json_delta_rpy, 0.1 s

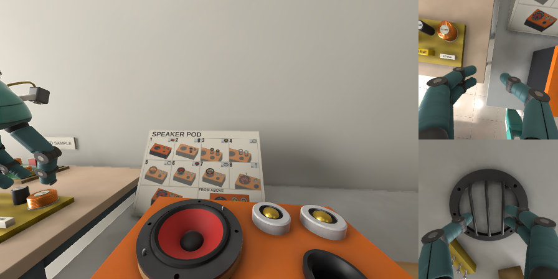R 366 -653 30, 2 0 -100, -94 33 -2, 55, tips 0 -36 145, 12 36 146, -12 36 147. L 389 326 199, 29 6 -95, 8 -100 -4, 40, tips 0 29 146, 12 -28 147, -12 -28 147. Base. Camera 200 9 292, 98 9 -15, 10 -100 0

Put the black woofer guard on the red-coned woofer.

{"right": {"grip": 0.51, "thumb": {"thumb_x": 0.0, "thumb_y": -4.1, "thumb_z": -0.1}, "index": {"index_x": 0.0, "index_y": 2.4, "index_z": 0.0}, "middle": {"middle_x": 0.0, "middle_y": 2.4, "middle_z": 0.0}}}
